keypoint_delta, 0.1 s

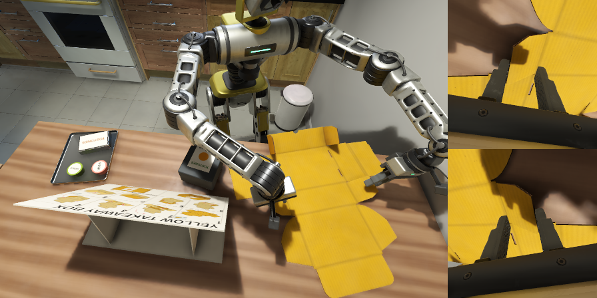R 167 608 194, 32 94 6, -93 33 -17, 35. L 493 607 255, -33 94 -7, -93 -33 -17, 36. Base. Camera 660, 1 85 53, 100 -1 0

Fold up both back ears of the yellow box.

R502488501524480505538491507 L497488499476482496462492494 B500500500
